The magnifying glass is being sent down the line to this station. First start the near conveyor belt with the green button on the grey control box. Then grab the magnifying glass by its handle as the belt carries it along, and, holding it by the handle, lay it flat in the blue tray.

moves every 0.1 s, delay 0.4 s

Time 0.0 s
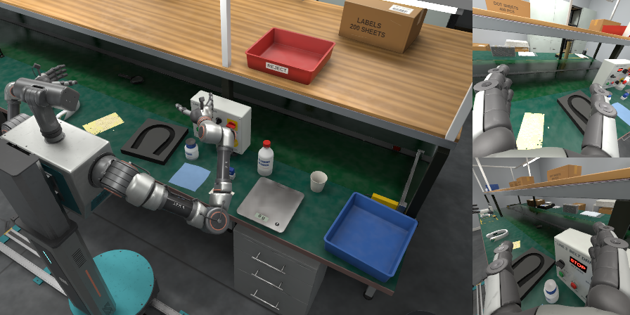C544 R451739586468507594595501532126t500425645i523574647m500574647r477574647e473789469 L296740643580507560560494421126t500576645i523426647m500426647r477426647e235808569

hold
Rt500507503i500496502m500496502r500496502
Rt500532510i500481507m500481507r500481507
Rt500566508i500458510m500458510r500458510
Rt500593494i500446508m500446508r500446508
Rt500594476i500449502m500449502r500449502
Ri500468499m500468499r500468499
Rt500533482i500491499m500491499r500491499
Rt500513492i500497499m500489498r500497499
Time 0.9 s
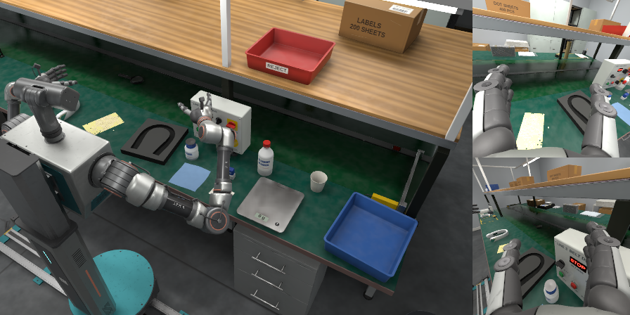C544 R451739586468507594595501532074t500459655i523550655m500550655r477550655e473789469 L296740643580507560560494421126t500576645i523426647m500426647r477426647e235808569

Rt500506495i500494492m500474489r500494492
Rt500492499i500489474m500473473r500489474
Rt500483500i500497459m500482457r500497459
Rt500482500i500505463m500487459r500505463
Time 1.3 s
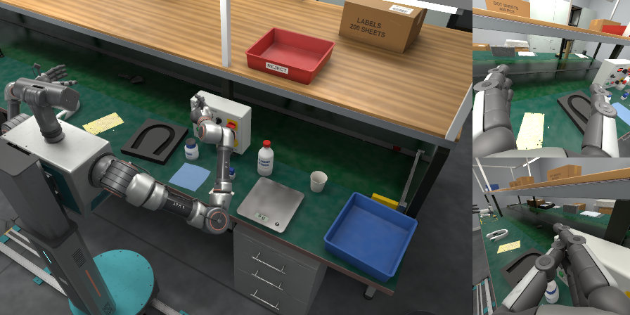C544 R451739586468507594595501532000t500520644i523513656m500530658r477513656e473789469 L296740643580507560560494421126t500576645i523426647m500426647r477426647e235808569

Rt500482503i500511476m500487467r500511476
Rt500491500m500495481
Rt500495500i500504496r500504496
Rt500500497m500500496
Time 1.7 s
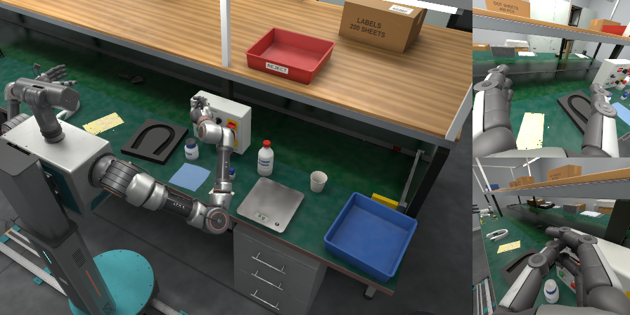C544 R451739586468507594595501532000t500513641i523501625m500525639r477501625e473789469 L296740643580507560560494420126t500576645i523426647m500426647r477426647e235808569

Rt500499501i500501499r500501499 Li500498499r500498499
Rm500499498 Li500490495r500490495
Rm500499499 Li500486493r500486493
Li500480489r500480489
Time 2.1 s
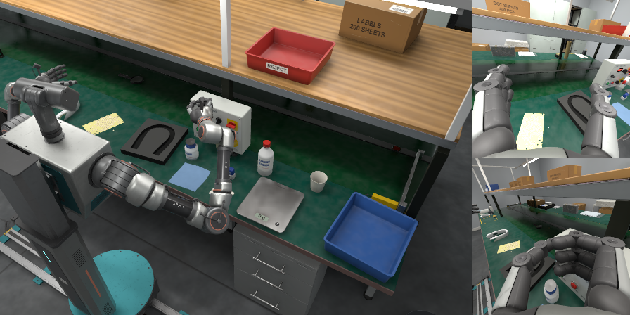C544 R451739586468507594595501532000t500500643i523510609m500513611r477510609e473789469 L296740643580507560560494421126t500576645i523426647m500426647r477426647e235808569

Li500484491r500484491
Rt500501501m500499499 Li500487491r500487491
Li500491492r500491492
hold
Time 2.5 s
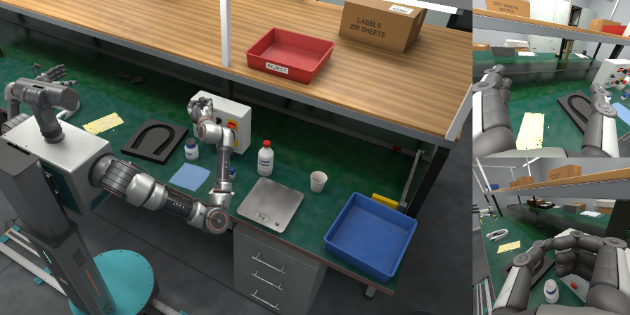C544 R451739586468507594595501532000t500499644i523511608m500513609r477511608e473789469 L296740643580507560560494421126t500576645i523416642m500426647r477416642e235808569

Rt500501500m500499500 Lt500499500m500501500
L494504504499500502500t500494500m500506500
L486509511498499504500t500488500m500512500
L477514518497498507500t500488500m500512500
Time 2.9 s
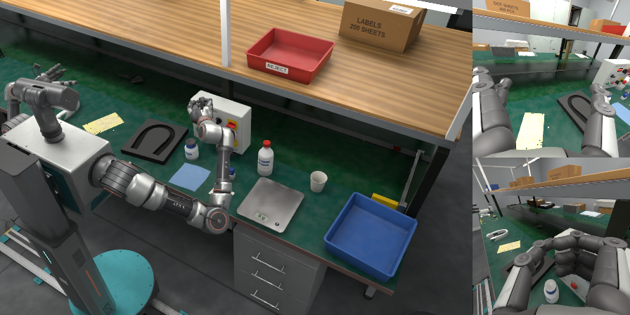C544 R451739586468507594595501532000t500500645i523511608m500512608r477511608e473789469 L296740643580507560560494421126t500576645i523402633m500426647r477402633e235808569

L469519523495498510500t500490500m500511500
L464522526494498511500t500492500m500511500
L463523527494497511500t500494500m500511500
L463523528495497511500t500494500m500511500
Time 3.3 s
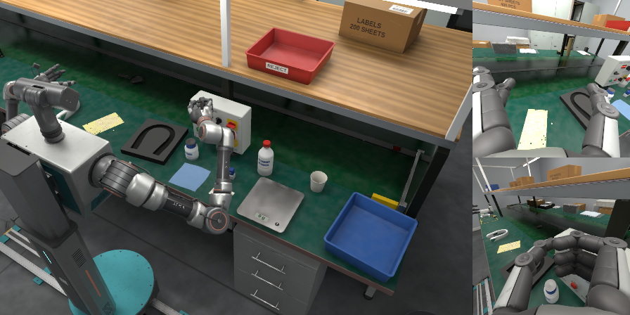C544 R451739586468507594595501532000t500500645i523511608m500511608r477511608e473789469 L290744648578513561562496421112t500566645i523402633m500437647r477402633e231806569

L463524528495497512500t500494499m500511498
L463524528494497512500t500493499m500511494
L463524528494497512500t500492499m500512489
L463524529494497512500t500491500m500513486
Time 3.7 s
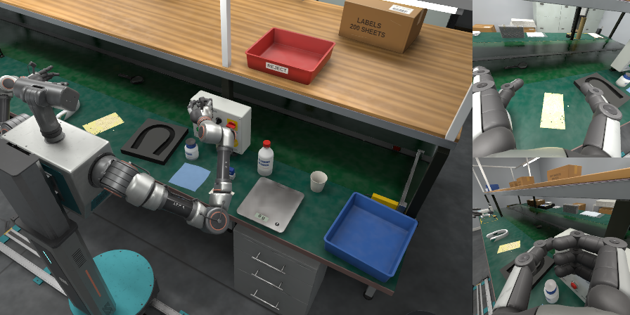C544 R451739586468507594595501532000t500500645i523511608m500511608r477511608e473789469 L274755660573531561564499423092t500558646i523402633m500449647r477402633e223799570

L463523529494497512500t500491497m500511489e489479512
L463523528494497512500t500491494m500504493
L464523528495497512500t500491491m500503498
L467521526495497512500t500490488
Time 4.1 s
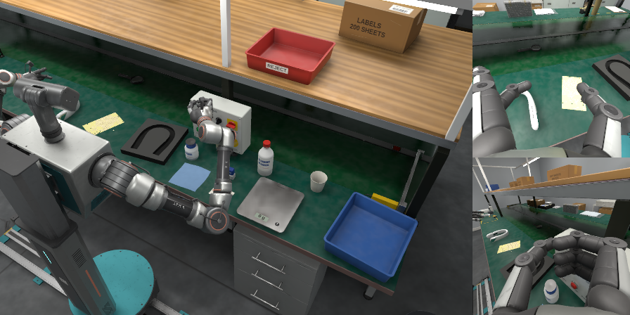C544 R451739586468507594595501532000t500500645i523511608m500511608r477511608e473789469 L257766672564549560566504425069t500551645i523402633m500465637r477402633e217790573

L472518522496497510500t500489489m500501500
L481512514498497507500t500489497i500497497m500510497r500497497
L492505506499498503500t500503502i500495496m500500499r500495496
Lt500501499m500499500
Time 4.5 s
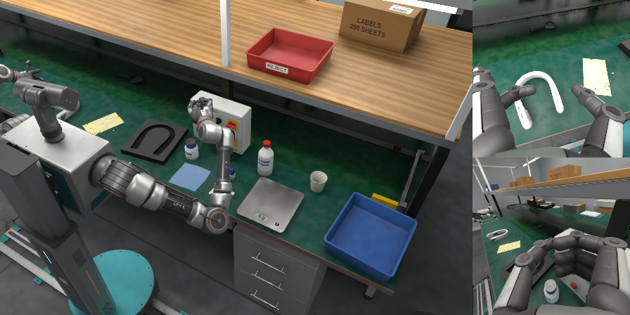C544 R451739586468507594595501532000t500500645i523511608m500511608r477511608e473789469 L241777684552564556567509427051t500539637i523402633m500470631r477402633e213779579

Lt500500496
Lt500497496
R500503500 L500503500t500495499i500500499m500510497r500500499
R500510500e500509500 L500510500t500500499i500499499m500499500r500499499e502511501
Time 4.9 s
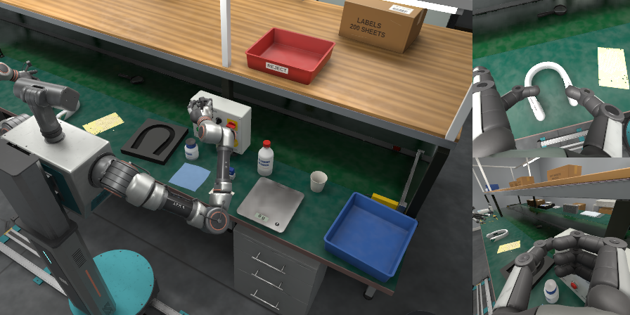C544 R451739586468507594595501532000t500500645i523511608m500511608r477511608e473789469 L236780688547568556569512428043t500534633i523401632m500474630r477401632e212776581

R500518500e500518500 L500518500t500499500i500498498r500498498e502520501
R500523501e499522500 L501523500e501523500
R500523500e499522499 L501523501m500497501e500521499
R500522499e499521499 L500522500e500521500
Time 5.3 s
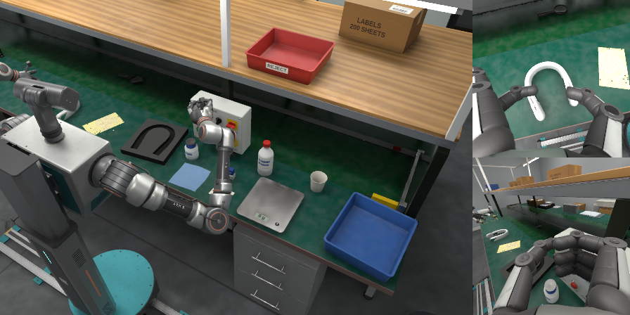C544 R451741586468507594595501532000t500500645i523511608m500511608r477511608e473791468 L236782688547568556569512428036t500530629i523401632m500476629r477401632e212778580

R500517500e501518501 L500517499i500497497r500497497e500519501
R500509501e503512503 L500509500e499513502
R500503500
hold
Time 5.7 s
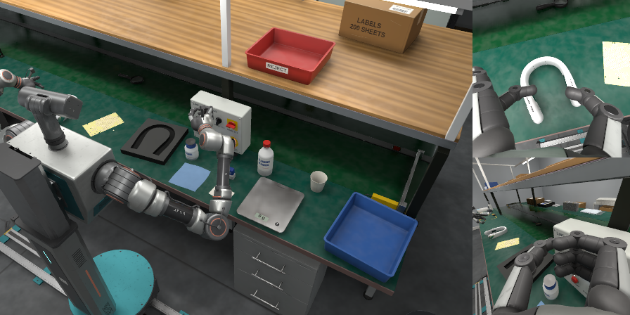C544 R451752586468507594595501532000t500500645i523511608m500511608r477511608e472801468 L236792688547568556569512428042t500530629i523400631m500471630r477400631e212788580

hold
hold
hold
L500501500 B500501497
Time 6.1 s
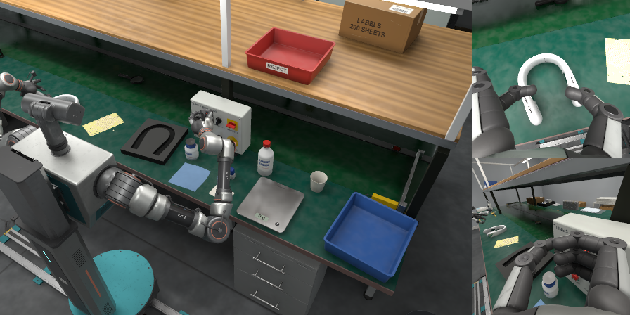C544 R451754586468507594595501532000t500500645i523511608m500511608r477511608e473804469 L236794688547568556569512428042t500530629i523400631m500471630r477400631e212791581

B500505490
B500510481
B500515472
B499520463
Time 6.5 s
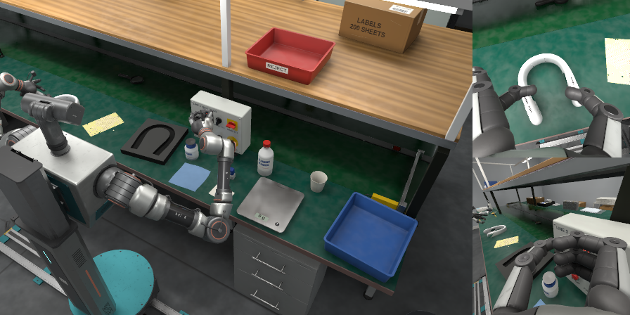C544 R451754586468507594595501532000t500500645i523511608m500511608r477511608e473804468 L236795688547568556569512428042t500530629i523400631m500471630r477400631e212791581

B498525454
B498529446
B496532440
B494536434
